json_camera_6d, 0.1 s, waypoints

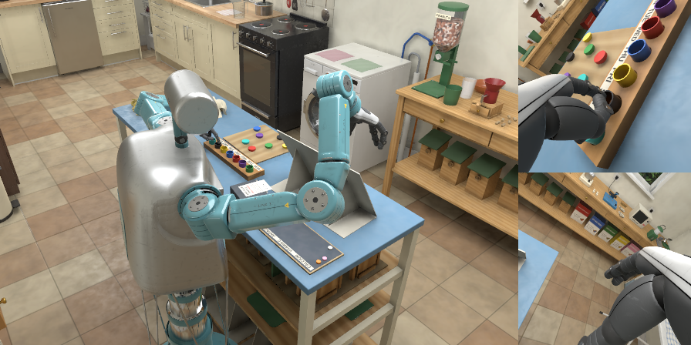R 272 -69 1211, 0 84 55, 94 -19 29, 96, tips 15 -12 123, 21 106 124, 4 106 125. L -256 -146 2129, 1 84 54, -98 11 -15, 0, tips 33 -78 94, 29 -110 122, 6 -40 64. Base. Camera 1090, 0 -84 -55
{"right": {"position": [0.272, -0.069, 1.211], "rotation": [-0.351, -0.511, 0.784, 0.936, -0.193, 0.293], "gripper": 0.096, "thumb": [0.015, -0.012, 0.123], "index": [0.021, 0.106, 0.124], "middle": [0.004, 0.106, 0.125]}, "left": {"position": [-0.256, -0.146, 2.129], "rotation": [0.186, 0.534, -0.825, -0.982, 0.106, -0.154], "gripper": 0.000, "thumb": [0.033, -0.078, 0.094], "index": [0.029, -0.110, 0.122], "middle": [0.006, -0.040, 0.064]}, "base": [0.000, 0.000, 0.000]}

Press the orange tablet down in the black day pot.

{"right": {"position": [0.273, -0.069, 1.211], "rotation": [-0.351, -0.509, 0.786, 0.936, -0.193, 0.293], "gripper": 0.096, "thumb": [0.015, -0.012, 0.123], "index": [0.021, 0.106, 0.124], "middle": [0.004, 0.106, 0.125]}, "left": {"position": [-0.256, -0.139, 2.134], "rotation": [0.187, 0.533, -0.825, -0.982, 0.097, -0.160], "gripper": 0.000, "thumb": [0.033, -0.078, 0.095], "index": [0.029, -0.110, 0.122], "middle": [0.006, -0.040, 0.064]}, "base": [0.000, 0.001, 0.000]}
